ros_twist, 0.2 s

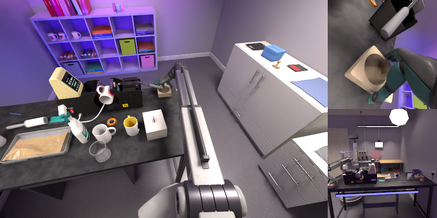R 851 -123 43, 22 -4 -97, 17 98 0, 93, tips 15 -21 116, 21 114 113, 4 116 116, -13 116 113, -28 111 91. Base. Camera 29 146 757, 63 -21 -75, -32 -95 0

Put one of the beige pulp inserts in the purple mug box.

twist: {linear: {x: -0.001, y: 0.002, z: -0.057}, angular: {x: 0.00, y: 0.00, z: 0.00}}
gripper: {position: 0.093}
thumb: {thumb_x: 0.000, thumb_y: 0.000, thumb_z: 0.000}
index: {index_x: 0.000, index_y: 0.000, index_z: 0.000}
middle: {middle_x: 0.000, middle_y: 0.000, middle_z: 0.000}
ring: {ring_x: 0.000, ring_y: 0.000, ring_z: 0.000}
little: {little_x: 0.000, little_y: 0.000, little_z: 0.000}
cmd_vel: {linear: {x: 0.000, y: 0.000}, angular: {z: 0.00}}
